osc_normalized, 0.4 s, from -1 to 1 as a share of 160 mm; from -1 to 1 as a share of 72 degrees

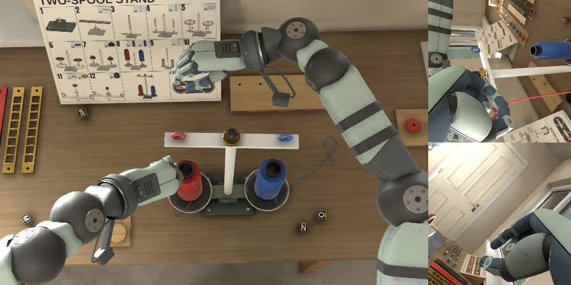R 571 87 1189, -14 62 -77, 0 78 63, 6, tips 13 26 104, 13 52 105, 5 37 63, -8 34 56. L 426 126 1155, 56 4 -83, -18 98 -7, 0, tips 14 -35 91, 16 -42 92, 5 -37 59, -8 -34 52. Base. Camera 191 34 1935, 35 0 -94, -1 -100 -1

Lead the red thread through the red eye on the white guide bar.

[0.000, 0.000, 0.000, 0.000, 0.000, 0.000, 0.86, 0.000, 0.000, 0.000, 0.000, 0.000, 0.000, 0.000, 0.000, 0.000, 0.000, 0.000, 0.000, 0.105, -0.140, -0.152, 0.046, -0.050, -0.180, 0.99, 0.000, 0.000, 0.000, 0.000, 0.000, 0.000, 0.000, 0.000, 0.000, 0.000, 0.000, 0.000, 0.000, 0.000, 0.000]
